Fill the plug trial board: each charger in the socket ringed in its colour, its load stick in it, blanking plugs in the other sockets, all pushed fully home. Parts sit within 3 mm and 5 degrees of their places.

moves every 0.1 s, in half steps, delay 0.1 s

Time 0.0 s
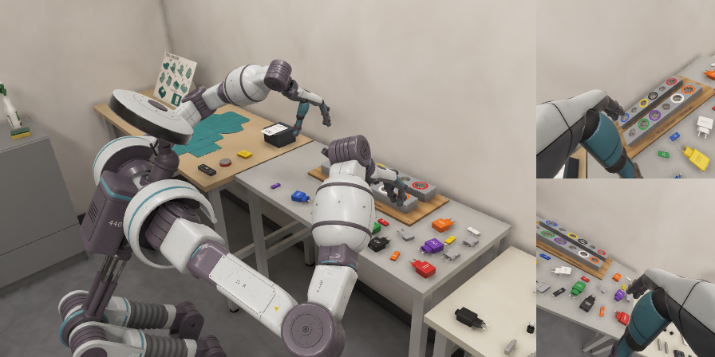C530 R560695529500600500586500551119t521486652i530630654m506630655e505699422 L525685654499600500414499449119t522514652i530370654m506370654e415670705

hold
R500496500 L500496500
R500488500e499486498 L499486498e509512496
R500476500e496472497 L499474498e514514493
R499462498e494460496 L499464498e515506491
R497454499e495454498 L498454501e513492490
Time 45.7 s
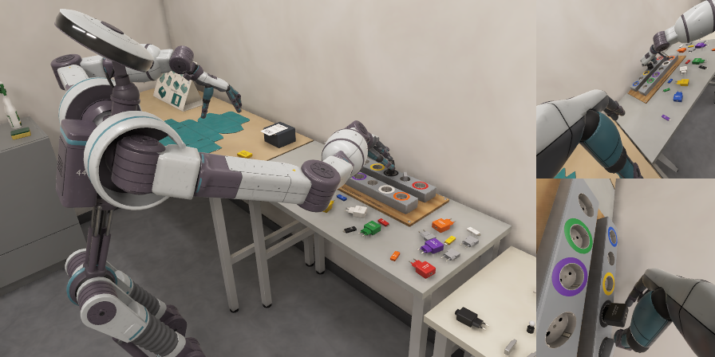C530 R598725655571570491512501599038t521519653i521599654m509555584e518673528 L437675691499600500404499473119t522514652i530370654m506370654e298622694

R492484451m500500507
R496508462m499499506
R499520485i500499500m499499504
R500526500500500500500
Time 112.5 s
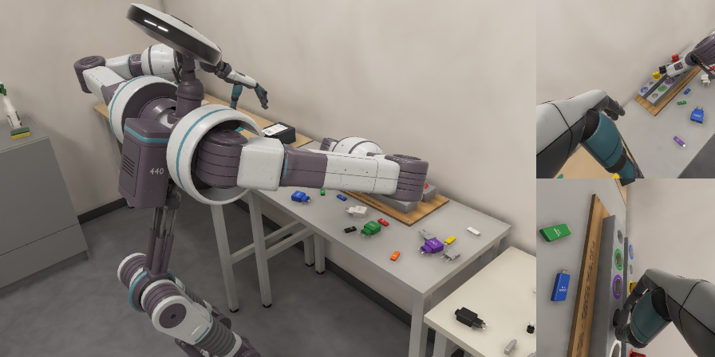C530 R576735642571570491513500599019t523530653i523584655m509556578e574665517 L464675691499600500408499462119t522514652i530370654m506370654e326622678

R502494499t500495500i499505500m500500501e503490501
R501484497t500491500i499510500m500499506e504484500
R499470489t499491500i499510500m500499507
R496464473t499495500m500500507
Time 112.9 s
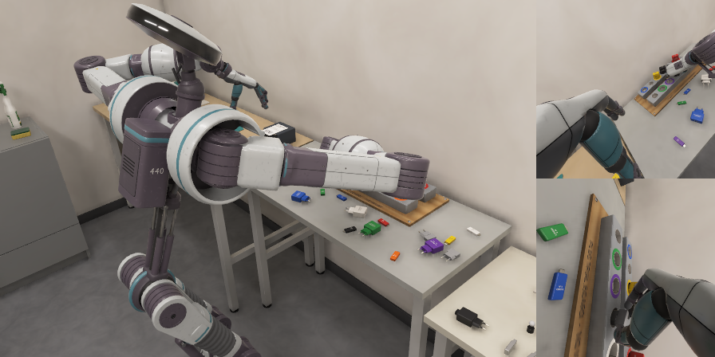C530 R576732642571570491513500599031t523523653i522593655m509555583e575662516 L464675692499600500408499462119t522514652i530370654m506370654e326622678

R497468460498500501500t499499500i500502500m499500507
R498486454m499500507
R498506463m500499506
R500520480m500500502
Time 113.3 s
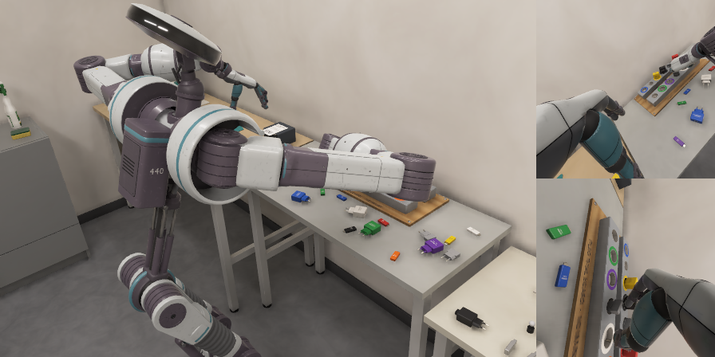C530 R576729634571570490513501599033t522521653i522595655m508555591e576660510 L464675691499600500408499462119t522514652i530370654m506370654e326622678

R500522496m500500501e498506501
R500522500e498504505
R500524500m500500501
R499528498i500498499
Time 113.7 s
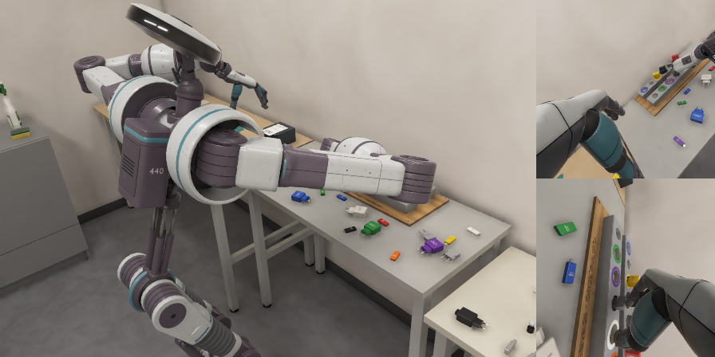C530 R576732633571570491513500599033t522522653i521596655m508555592e576662509 L464675691499600500408499462119t522514652i530370654m506370654e326622678

R501526497
hold
R502520499495500503500i500499500
hold
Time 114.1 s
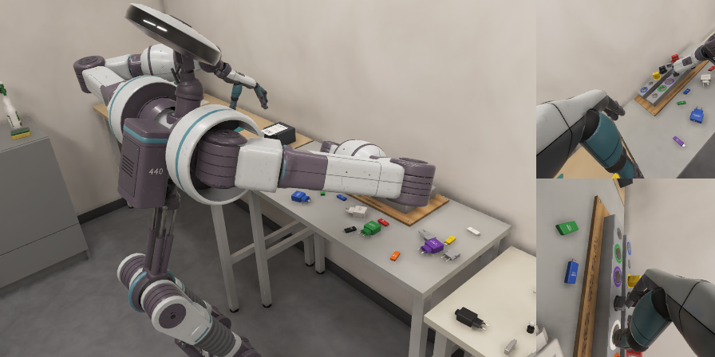C530 R576732633572569492513498599033t522522653i521595654m509555593e576663508 L464675691499600500408499462119t522514652i530370654m506370654e326622678

hold
Ri500499501
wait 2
R502520499
R502518499t499499500i500501500
R502508499t499497500i500503500
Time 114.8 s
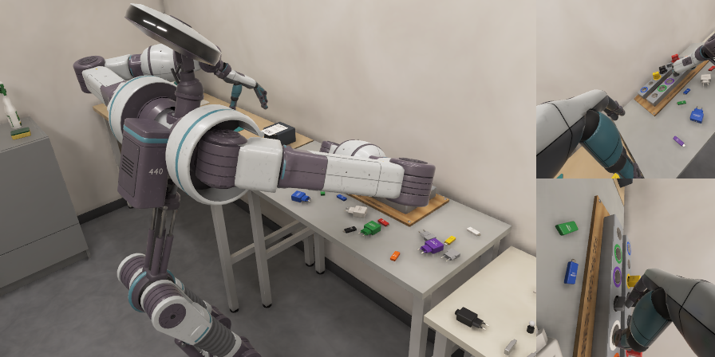C530 R576732633572569492513498599032t522521653i521594655m509555593e576663508 L464675691499600500408499462119t522514652i530370654m506370654e326622678

R501494497494500505500i500504500
R499470494495502513500t500498500i500504500
R498444490499504522500e511460477
R495442480505506535500i500501500e512456459
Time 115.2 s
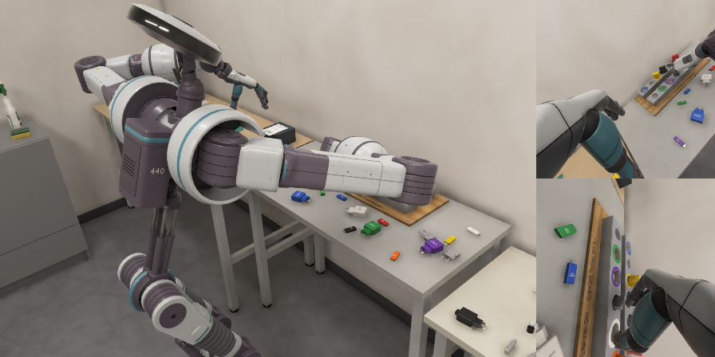C530 R575729632568573490514501599037t521519653i521598655m509555593e577662507 L465675692499600500408499462119t522514652i530370654m506370654e326622678

R492460468506508546500i500499500
R491484462509512553500
R494498463511512557500
R493516461513512560500
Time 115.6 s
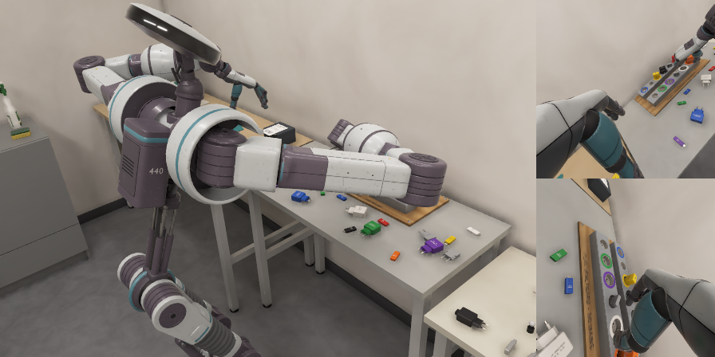C530 R572723625537592491521501598037t521519653i521597655m509555593e578655494 L464675691499600500408499462119t522514652i530370654m506370654e326622678

R495520460515512559500
R492530460516512559500e490512421
R492534460518512558500
R494538459519512560500
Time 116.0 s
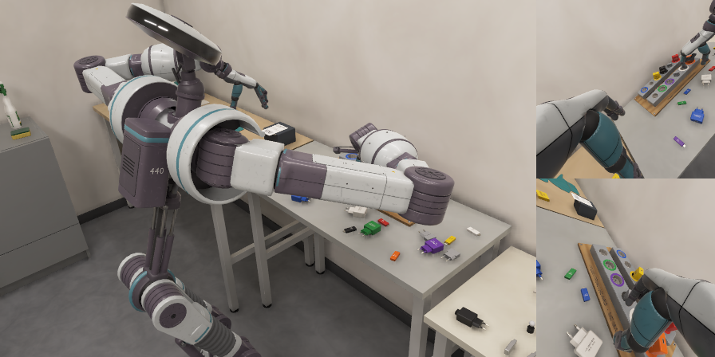C530 R569727619503600499527501596037t521519653i521597655m509555593e577657482 L464675691499600500408499462119t522514652i530370654m506370654e326622678

R494540459519512560500
R493542457520512557500
R492544460522512556500
R493544461522512552500
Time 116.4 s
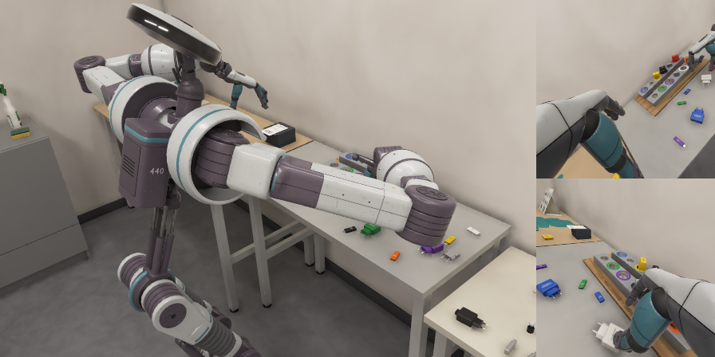C530 R565735610461591514536501593037t521519653i521597655m509555593e572663465 L464675691499600500408499462119t522514652i530370654m506370654e326622678

R493542466519512546500
R495538471515510537500
R498536477513508527500
R498528486508504518500e482530486
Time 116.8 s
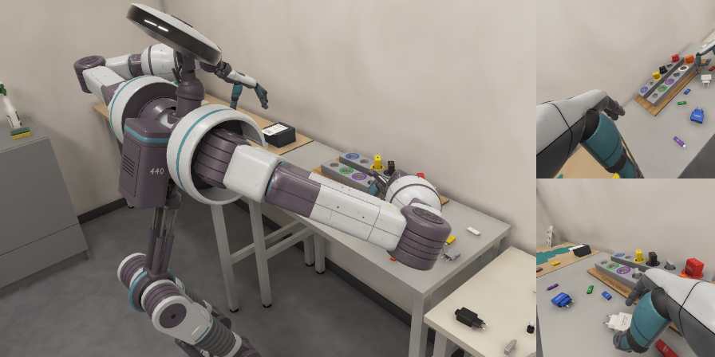C530 R563741606441577526541501591037t521519653i521597655m509555593e568669459 L464675691499600500408499462119t522514652i530370654m506370654e326622678

R497522493505502511500e490520493
R499512498e496510500
R499508498501500502500e497506499
R500500500e499500498
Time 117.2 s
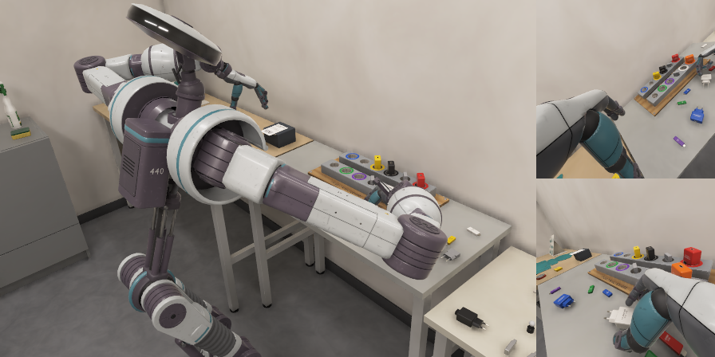C530 R563745604437572529542501591037t521519653i521597655m509555593e565674457 L464675691499600500408499462119t522514652i530370654m506370654e326622678

hold
hold
hold
R503502507500502500500
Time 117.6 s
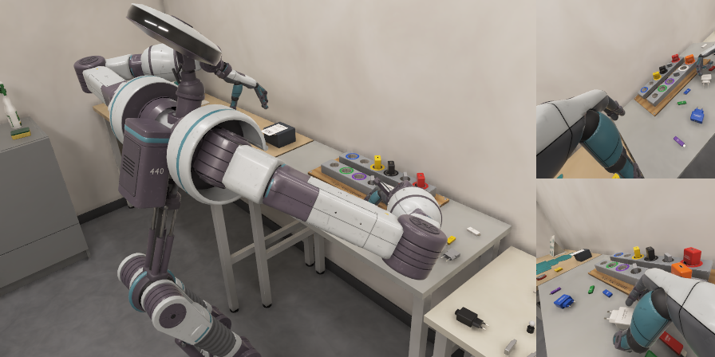C530 R563745604437572529542500591037t521519653i521597655m509555593e565674457 L464675691499600500408499462119t522514652i530370654m506370654e326622678

R507508514
R507520514501502502500
R505532511503502501500
R503532505
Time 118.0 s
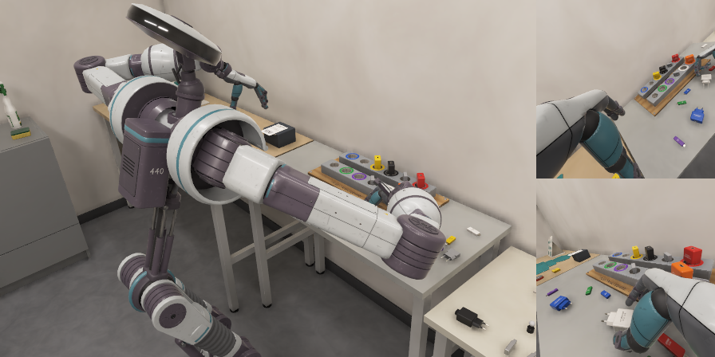C530 R564748607437571531543500590037t521519653i521597655m509555593e565677459 L464675692499600500408499462119t522514652i530370654m506370654e326622678

R501522502
R502512499
hold
hold
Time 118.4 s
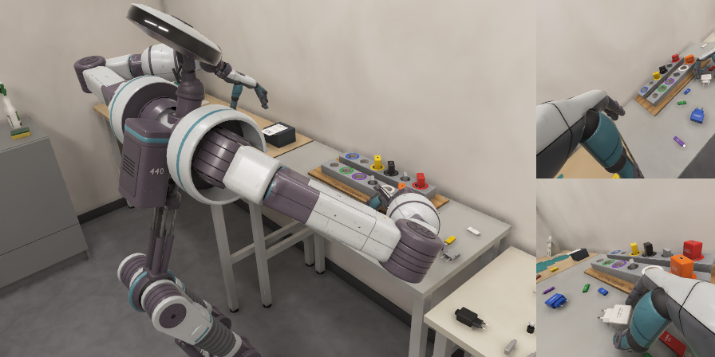C530 R564751607437571531544499590037t521519653i521597655m509555593e564679460 L464675691499600500408499462119t522514652i530370654m506370654e326622678

hold
Rt500504500i500497500
Rt500505500i500495500
Rt500505500
Rt500504500i501495500
Rt500504500i501495500
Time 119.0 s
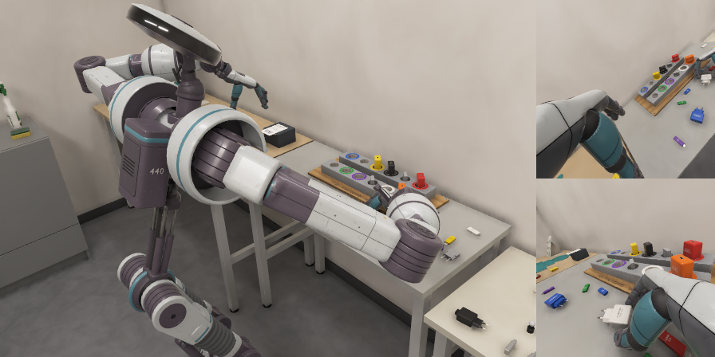C530 R564751607437571531544499590031t522523653i521593655m509555593e564679460 L464675691499600500408499462119t522514652i530370654m506370654e326622678

Rt500504500i501495500
Rt500504500i500495500
Rt500504500i500495500
Rt500504499i500495499
Rt501514497i502487497m500500496
